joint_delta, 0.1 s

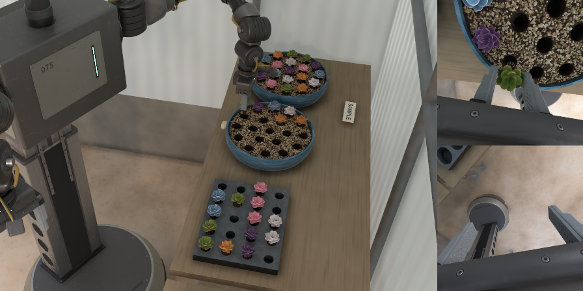R joints -28 142 36 97 -77 43 131, 482 -411 485, 0 0 -100, 0 -100 0, 110. L joints 90 91 -113 117 -70 -10 137, 289 553 122, 0 0 -100, 39 -92 0, 36. Torso joints 820. Base. Camera 1128 -640 1289, -45 57 -69, 77 64 2

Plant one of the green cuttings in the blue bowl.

R500499500501500500500500 L461483472475570481481499 B500500500
